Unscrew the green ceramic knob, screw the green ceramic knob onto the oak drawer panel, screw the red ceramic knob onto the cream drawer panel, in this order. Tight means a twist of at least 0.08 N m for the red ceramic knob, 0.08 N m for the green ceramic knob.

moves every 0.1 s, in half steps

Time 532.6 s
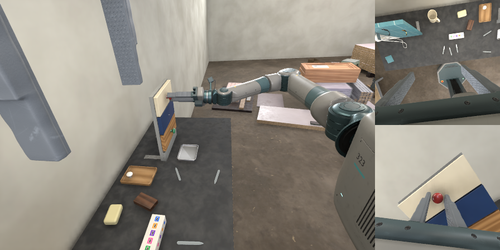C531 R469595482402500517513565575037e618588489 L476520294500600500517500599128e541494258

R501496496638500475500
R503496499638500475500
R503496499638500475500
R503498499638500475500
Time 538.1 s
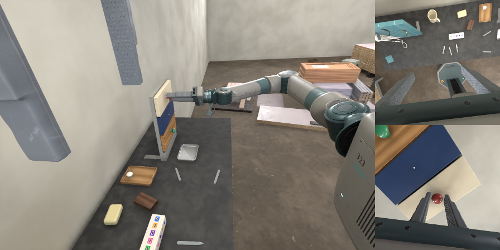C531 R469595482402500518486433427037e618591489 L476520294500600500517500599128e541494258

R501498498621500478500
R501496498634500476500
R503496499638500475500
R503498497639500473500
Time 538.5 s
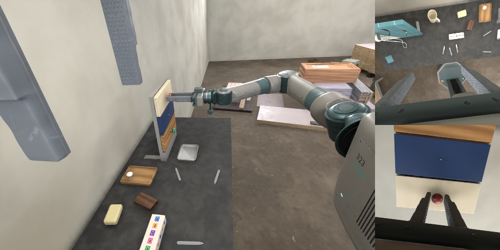C531 R469595482402500518482506402037e618591489 L476520294500600500517500599128e541494258

R503496497638500475500
R501496496638500475500
R501496498638500475500e496490501 Le496502505
R501496498636500475500
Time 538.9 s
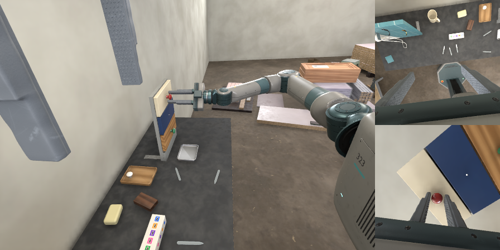C531 R469595482402500518488577438037e618590489 L476520294500600500517500599128e541494258

R503496499638500475500
R503498497638500475500
R503498497638500475500
R501496496638500475500
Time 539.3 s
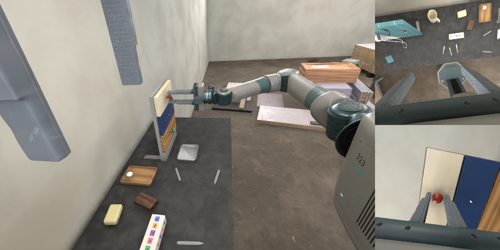C531 R469595482402499518502599514037e618589489 L476520294500600500517500599128e542494258

R501496496638500475500
R501496498638500475500
R503496499638500475500
R503496497638500475500
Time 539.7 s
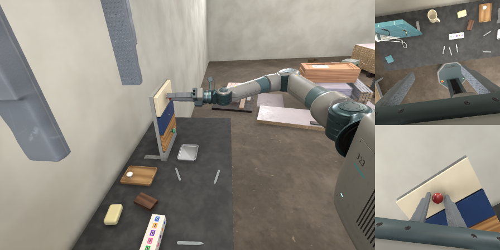C531 R469595482402500517514557581037e618589489 L476520294500600500517500599128e542494258

R503496497638500475500
R501498496638500475500
R501498498638500475500
R501496498638500475500
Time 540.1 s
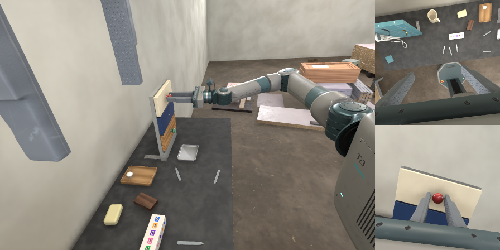C531 R469595482401500517517477596037e618588489 L476520294500600500517500599128e542494258

R503496497638500475500e496490501 Le494502506
R503496497638500475500
R503496497638500475500
R501498498630500475500
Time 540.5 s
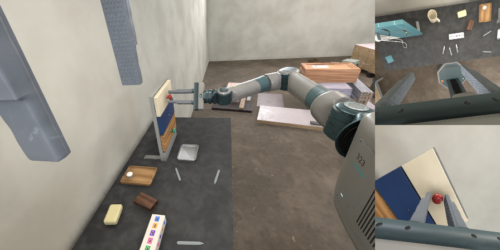C531 R469595482402500517509413549037e618587489 L476520294500600500517500599128e542494258

R501498498592500481500
R501496498549500491500
hold
R503496497504500499494
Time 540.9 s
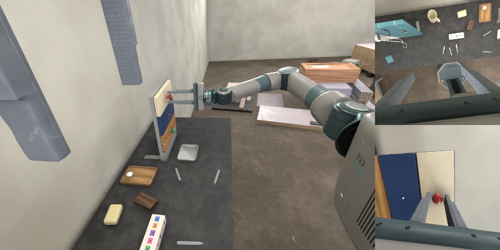C531 R469595482402500517503402520037e618587489 L476520294500600500517500599128e542494258

hold
hold
R501496498500500500494
hold
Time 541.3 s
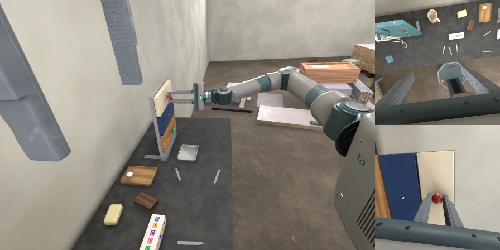C531 R469595482402501517503402520029e618587489 L476520294500600500517500599128e542494258

hold
R501498498493500502500
R501498498455500509494
R501498498412500518500
R501498498379500522500
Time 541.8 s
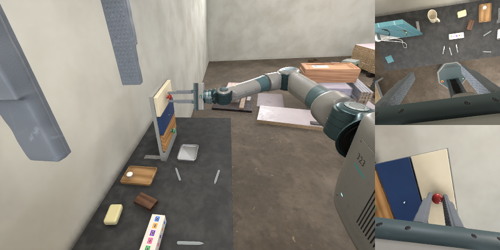C531 R469595482401501517505406533029e618587489 L476520294500600500517500599128e542494258

R501498498366500524500
R501498496362500525500
R501498496362500525500
R501498496362500525500
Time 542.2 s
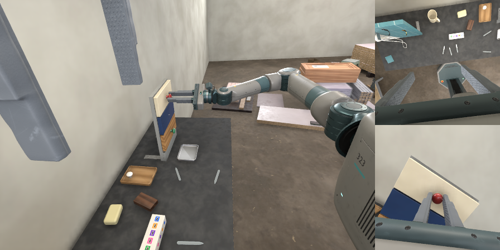C531 R469595482401500517516467593029e618588489 L476520294500600500517500599128e542494258

R501498496362500525500
R501498496362500525500
R501498496362500525500e495500503
R501498496362500525500
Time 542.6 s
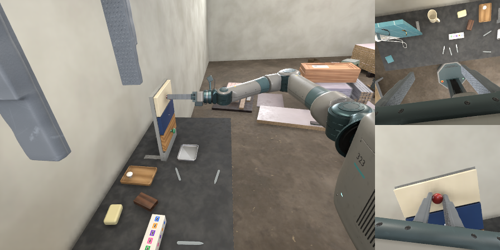C531 R469595482402499518515548587029e618589489 L476520294500600500517500599128e542494258

R501498496362500525500
R501498496360500524500
R502498494360500524500
R502498494362500525500
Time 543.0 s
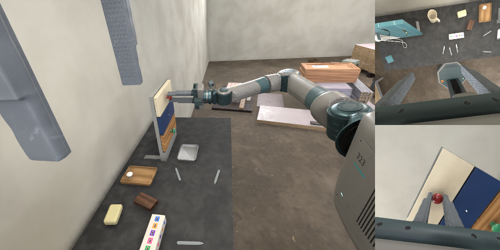C531 R469595482402499518504597523029e618589489 L476520294500600500517500599128e542494258

R502498494362500525500
R502498494362500525500
R500496494362500525500e496502501
R500496494362498525500 Le492508506
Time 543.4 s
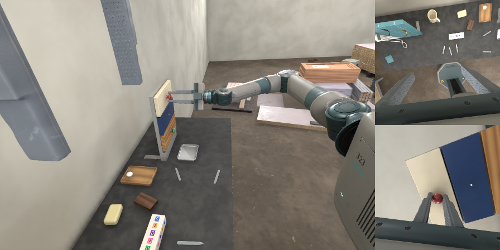C531 R469595482402500519489583445029e618590489 L476520294500600500517500599128e542493258

R502496494361498527500e497500503
R501496496361498527500
R501496496361498527500
R501496496361498527500
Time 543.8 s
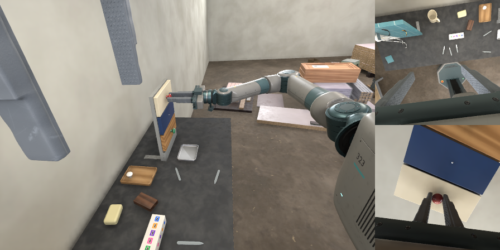C531 R469595482402500519482525405029e618590489 L476520294500600500517500599128e541494258

R501496496362498525500
R501496496362498525500
R501496496368500525500
R501496496406500518500
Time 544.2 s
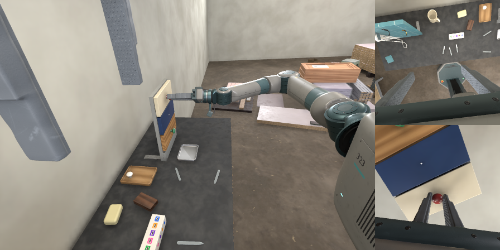C531 R469595482402501518484445418029e618591489 L476520294500600500517500599128e541494258

hold
hold
hold
hold
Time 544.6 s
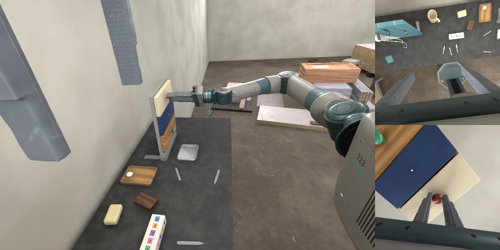C531 R469595482402501518488422439029e618592489 L476520294500600500517500599128e541494258

hold
R501496496504500499514
R501496496515500499508
R501498498551500491500
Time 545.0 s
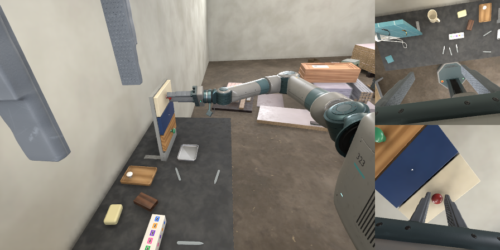C531 R468595482402500518488425435037e618592489 L476520294500600500517500599128e541494258

R503498499592500483500
R503496499621500478500
R503496499634500476500
R503496499638500475500e497492501
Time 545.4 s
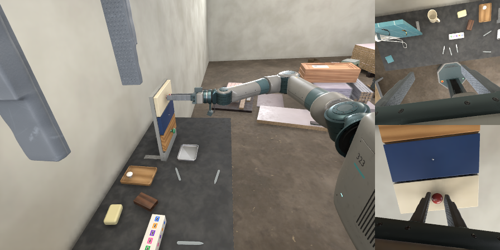C531 R468595482402500518482485403037e618591489 L476520294500600500517500599128e541494258

R503498499638500475500 Le494502504
R501496496638500475500
R501496496636500475500
R501496496636500475500
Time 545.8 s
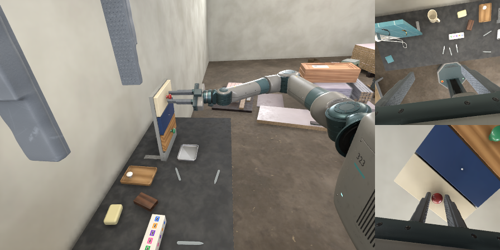C531 R468595482402500518486563423037e618590489 L476520294500600500517500599128e541494258

R503496497638500475500
R503498497638500475500e496490501 Le494504504
R503496499638500475500
R501496498641500474500
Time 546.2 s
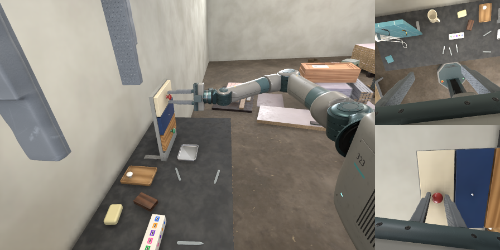C531 R469595482402499518498600493037e618589489 L476520294500600500517500599128e541494258

R501496498641500474500
R501498496638500475500
R503496497638500475500
R503496497638500475500
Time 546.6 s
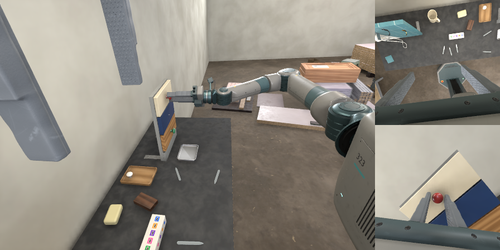C531 R468595482402500517512572568037e618589489 L476520294500600500517500599128e541494258

R503496497638500475500
R501498496638500475500
R501496498638500475500
R501498498638500475500
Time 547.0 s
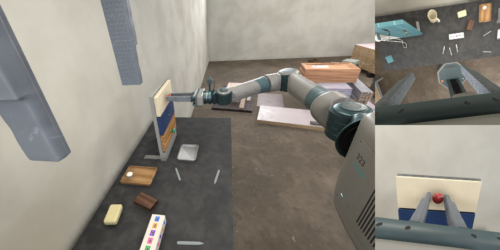C531 R468595482402500517517498598037e618588489 L476520294500600500517500599128e541494258

R503496499638500475500
R503496497638500475500
R503496497639500473500
R501496496637500473500e494490500 Le494502506
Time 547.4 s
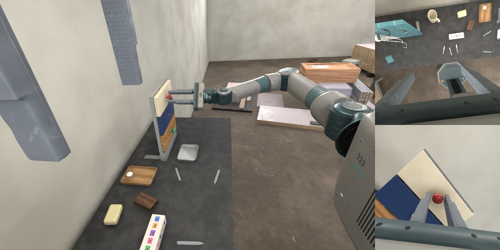C531 R469595482402500518511425565037e618588489 L476520294500600500517500599128e541494258

R501496498630500475500
R501496498593500484500
hold
R503498499518500497500
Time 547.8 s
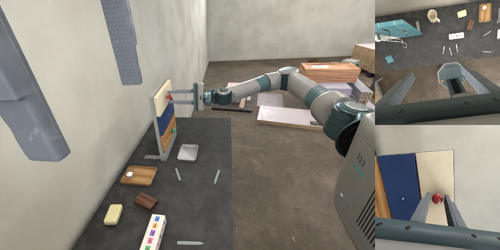C531 R468595482402500518504402520037e617587489 L476520294500600500517500599128e541494258

R503498497504500499494
hold
R501496496500500500494
hold
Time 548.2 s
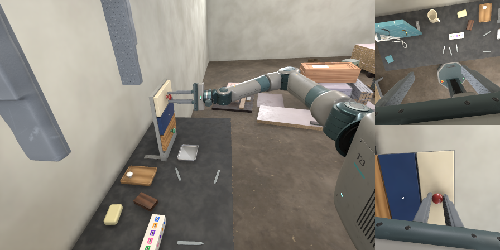C531 R469595482402500518503402520029e617587489 L476520294500600500517500599128e541494258

R501498498500500500494
hold
R501498498491500501494
R501498498453500508500
R501498498411500515500
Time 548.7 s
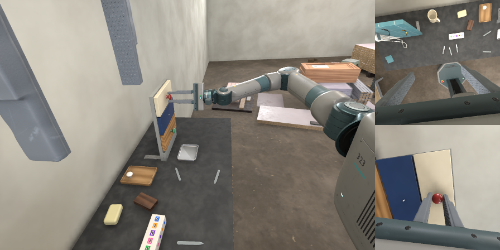C531 R469595482402500518506406534029e617587489 L476520294500600500517500599128e541494258

R501498498379500522500
R501498498366500524500
R501498496364500525500
R501498496362500525500
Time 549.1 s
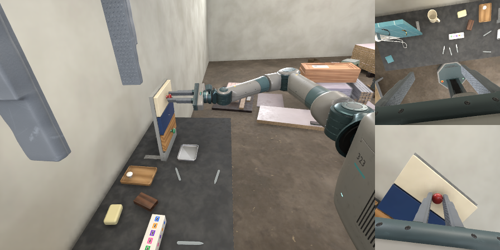C531 R469595482402500518516458589029e617588489 L476520294500600500517500599128e541494258

R501498496362500525500
R501498496362498525500
R501498496362498525500e495502503
R501498496361500527500
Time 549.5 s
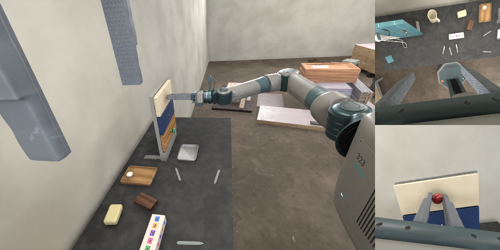C531 R469595482402500518516539591029e618589489 L476520294500600500517500599128e541494258

R501498496361500527500
R501498496362500525500
R500498494362498525500
R500498494362500525500
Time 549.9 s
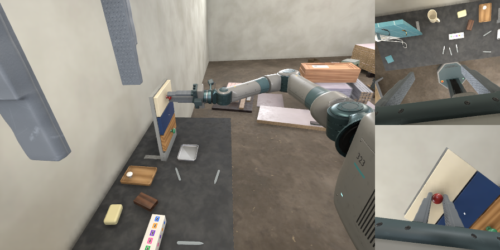C531 R469595482402500518506594533029e618589489 L476520294500600500517500599128e541494258

R500498494362500525500
R500498494362500525500e495502503
R500498494361500527500
R502496494361500527500
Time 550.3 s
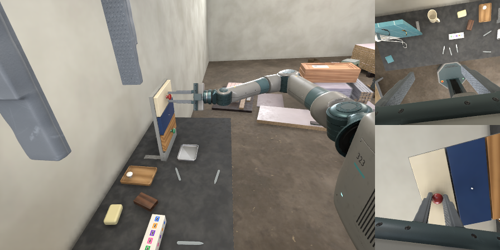C531 R469595482402500519491588454029e617590489 L476520294500600500517500599128e541494258

R502496494361498527500
R502496494361498527500
R502496494362498525500
R501496496362498525500e493500502
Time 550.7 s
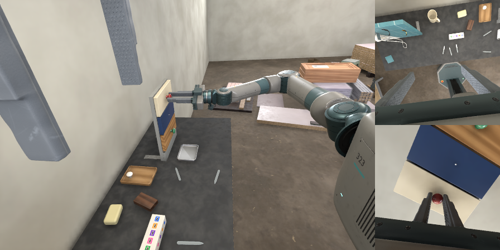C531 R468595482402500519482524405029e618591489 L476520294500600500517500599128e541494258

R501496496362500525500
R501496496361500527500
R501496496361500527500
R501496496370500525500
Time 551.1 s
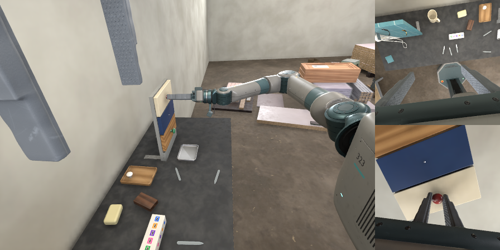C531 R468595482402501518484445418029e617591489 L476520294500600500517500599128e541494258

R501496496408500519500
R501496496451500509500
hold
hold
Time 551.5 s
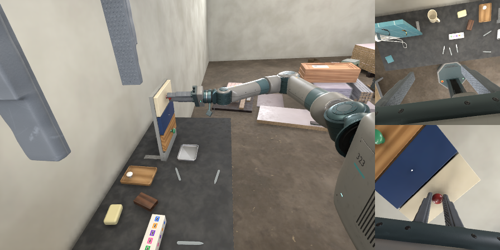C531 R468595482402501518488422439029e618591489 L476520294500600500517500599128e541494258

hold
R501496498504500499514
R501496498515500499508
R501496498551500491500
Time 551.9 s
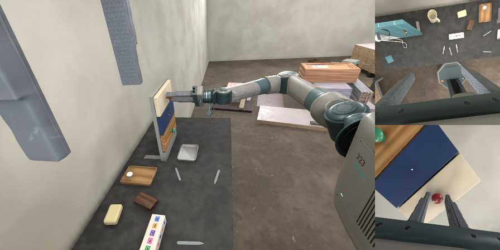C531 R468595482402500518488425435037e617592489 L476520294500600500517500599128e541494258

R503498497592500483500
R503498497621500476500
R503496499634500474500
R503496499636500475500
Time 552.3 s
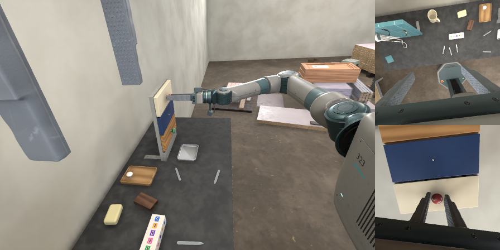C531 R468595482402500518482485403037e617591489 L476520294500600500517500599128e541494258

R503496499638500475500
R501498496638500475500e496492501 Le494502506
R501496496638500475500
R501496498638500475500
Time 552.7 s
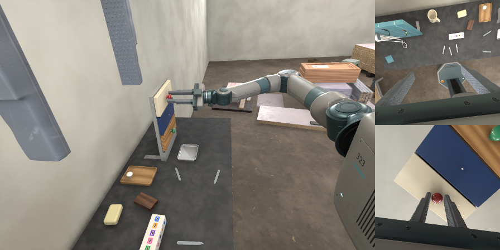C531 R468595482402500518486563424037e617590489 L476520294500600500517500599128e541494258

R503498499638500475500
R503498499638500475500
R503496497638500475500
R501496496636500475500
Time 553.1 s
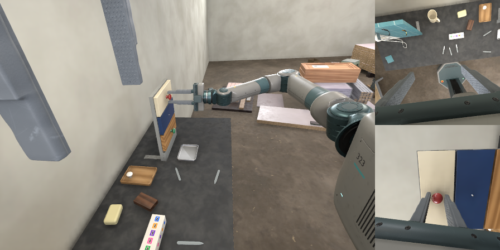C531 R468595482402499518498600494037e617589489 L476520294500600500517500599128e541494258

R501496496636500475500
R501496496638500475500
R501496496638500475500
R503496499638500475500
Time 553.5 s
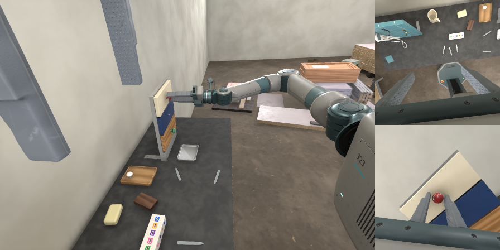C531 R468595482402500517512572568037e617589489 L476520294500600500517500599128e541494258

R503496499638500475500
R503498499638500475500
R501498496638500475500e496490501 Le494502506
R501498496638500475500
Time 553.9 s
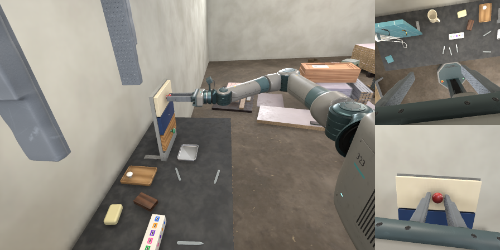C531 R468595482402500517517498598037e617588489 L476520294500600500517500599128e541494258

R501494496638500475500
R503496497639500473500
R503498497639500473500
R503496499638500475500
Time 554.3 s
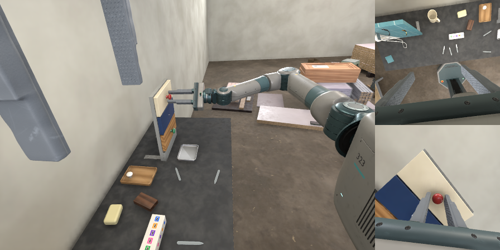C531 R468595482402500517511425565037e617587489 L476520294500600500517500599128e541494258

R501498498629500476500
R501496498592500483500
R501498496549500491500
hold
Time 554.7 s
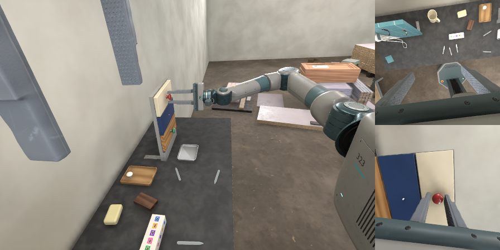C531 R468595482402500518504403522037e617587489 L476520294500600500517500599128e541494258

R503496497504500499494
hold
hold
R501496498500500500494
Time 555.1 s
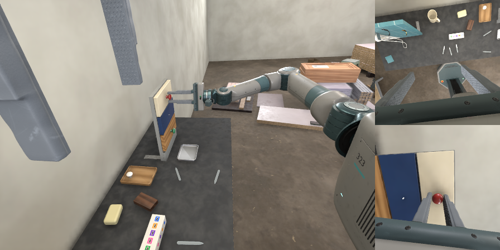C531 R468595482402500518503402520029e617587489 L476520294500600500517500599128e541494258

hold
hold
R501498498493500502500
R501498498455500509494
R501498498411500515500
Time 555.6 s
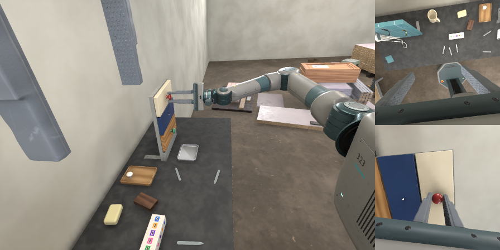C531 R468595482402500518505404527029e617587489 L476520294500600500517500599128e541494258

R501498498379500522500
R501498498366500524500
R501498498364500525500
R501498496362500525500e495500503
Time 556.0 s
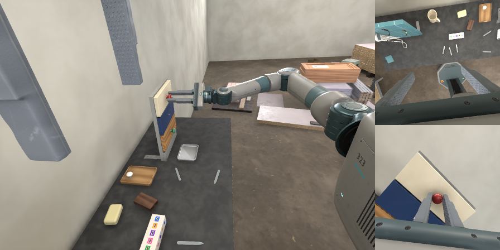C531 R468595482402500517515449584029e617588489 L476520294500600500517500599128e541494258

R501498496362500525500
R501498496362500525500
R501500496362500525500
R501500496362500525500
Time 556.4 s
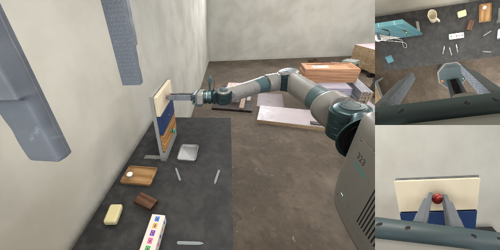C531 R468595482402500518517529594029e617588489 L476520294500600500517500599128e541494258

R501498496362498525500
R501498496362498525500
R500498494362500525500
R500498494361500527500
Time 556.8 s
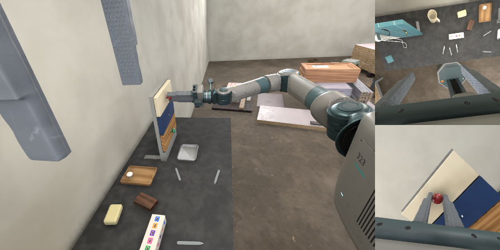C531 R468595482402500518507590543029e618589489 L476520294500600500517500599128e541494258

R500498494361500527500e494500500 Le494504504
R500498494362498525500
R500498494362498525500
R500496494362498525500
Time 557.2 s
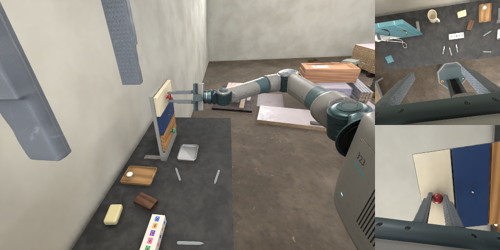C531 R468595482402499518493593463029e617589489 L476520294500600500517500599128e541494258

R502496494361500527500
R502496494361500527500
R502496494361498527500
R499496496362498525500
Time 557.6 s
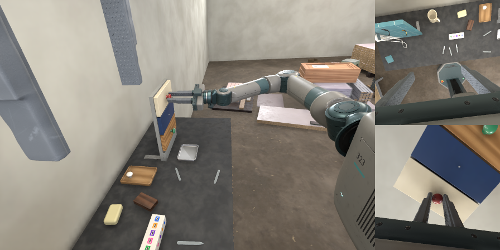C531 R468595482402500519482535408029e617590489 L476520294500600500517500599128e541494258

R499496496362498525500
R501496496361498527500
R501496496361500527500e497502501
R501496496368500525500
